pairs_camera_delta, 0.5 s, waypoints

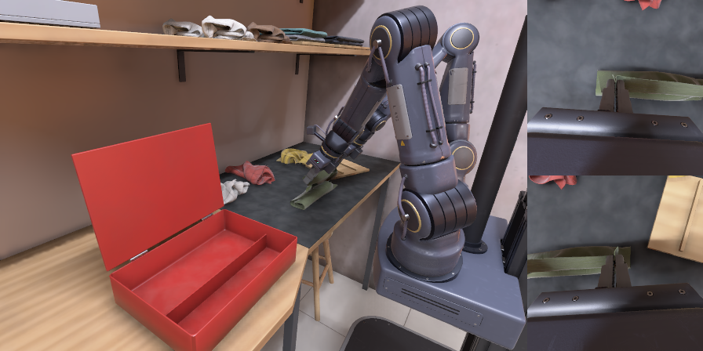R 262 -38 1108, -42 66 62, 63 -27 72, 3. L 147 13 977, -41 66 62, 64 -28 72, 3. Base. Camera 471, 2 -93 -38

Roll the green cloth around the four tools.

R: position x=+22 y=+34 z=-5 rotation rx=+8.1 ry=-3.5 rz=+9.0 grip=+1 | L: position x=+20 y=+34 z=-7 rotation rx=+8.0 ry=-4.0 rz=+9.3 grip=+1 | base forward=+0 left=+0 turn_left=+0.0
